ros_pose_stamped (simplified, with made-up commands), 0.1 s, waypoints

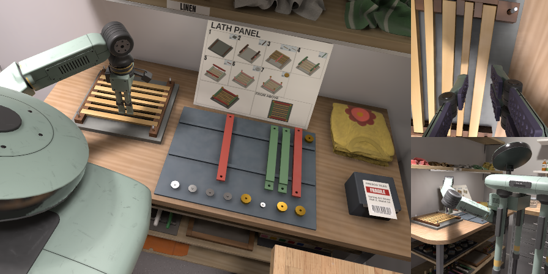R 620 87 902, 0 0 -100, -97 -24 0, 29. Base. Camera -45 -306 1682, 62 12 -77, 28 -96 8
pose: {position: {x: 0.6203, y: 0.0871, z: 0.9024}, orientation: {x: -0.786, y: 0.618, z: -0.001, w: 0.001}}
gripper: {position: 0.0294}
base: {forward: 0.0000, left: 0.0000, turn_left: 0.000}

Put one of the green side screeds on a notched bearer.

pose: {position: {x: 0.6400, y: 0.0098, z: 0.9083}, orientation: {x: -0.849, y: 0.529, z: 0.000, w: 0.001}}
gripper: {position: 0.0322}
base: {forward: 0.0003, left: -0.0003, turn_left: 0.000}
